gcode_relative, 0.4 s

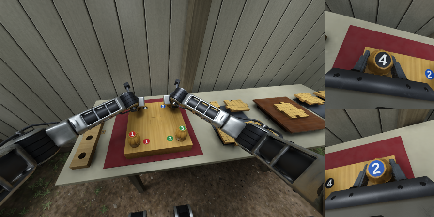R 633 -114 841, 71 2 -71, 3 -100 0, 52. L 625 96 843, 71 2 -71, 3 -100 0, 52. Base. Camera 122 -9 1267, 73 -8 -68, -11 -99 0

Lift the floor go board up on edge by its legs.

T1 G91 G1 X-2.0 Y0.9 Z13.0 A0.0 B0.0 C0.0 S42.0
T2 G91 G1 X-2.8 Y1.2 Z12.1 A0.0 B0.0 C0.0 S42.1
